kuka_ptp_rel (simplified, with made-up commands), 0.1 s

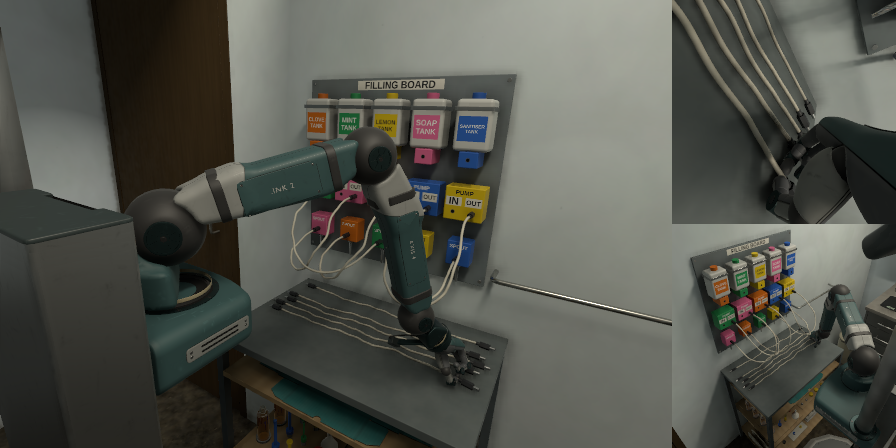R joints 37 66 98 -28 -36, 525 -361 -1, -6 -39 -92, 99 -16 0, 0, tips 18 37 107, 19 55 108, 7 43 74. Torso joints 803. Base. Camera -251 -489 591, 82 50 -28, 53 -85 3

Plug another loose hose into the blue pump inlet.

PTP_REL {A1 -0.01, A2 0.04, A3 -0.09, A4 0.08, A5 0.00}
SET_thumb({thumb_x 0.0, thumb_y 2.0, thumb_z 0.2})
